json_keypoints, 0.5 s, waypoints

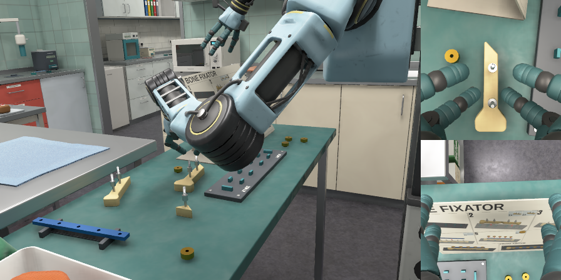R 530 -246 1190, 57 -1 -82, -2 -100 0, 112, tips 19 -66 131, 19 66 131, -19 66 131, -19 -66 131. L 458 68 947, 8 -57 -81, -99 -14 0, 36, tips 19 26 110, 19 -26 110, -19 -19 125, -19 19 125. Base. Camera -36 846 1239, 47 -84 -29, -88 -48 -5
{"right": {"points": [461.4, -244.6, 1288.2, 531.3, -180.4, 1189.6, 528.2, -312.1, 1189.6], "thumb": [18.6, -65.9, 131.1], "index": [18.6, 65.7, 131.2], "middle": [-18.6, 65.7, 131.2], "ring": [-18.6, -65.7, 131.2]}, "left": {"points": [448.4, 136.7, 1044.9, 430.8, 63.7, 947.2, 486.1, 71.7, 947.2], "thumb": [18.6, 26.0, 110.3], "index": [18.6, -26.1, 110.4], "middle": [-18.6, -18.7, 125.0], "ring": [-18.6, 18.7, 125.0]}, "base": [0.0, 0.0, 0.000]}

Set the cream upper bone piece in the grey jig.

{"right": {"points": [461.4, -244.7, 1288.1, 531.4, -180.6, 1189.5, 528.2, -312.3, 1189.6]}, "left": {"points": [447.8, 137.1, 1004.0, 430.1, 64.1, 906.3, 485.5, 72.2, 906.3], "thumb": [18.6, 25.5, 110.3], "index": [18.6, -26.8, 110.5], "middle": [-18.6, -28.3, 131.4], "ring": [-18.6, 28.3, 131.4]}}
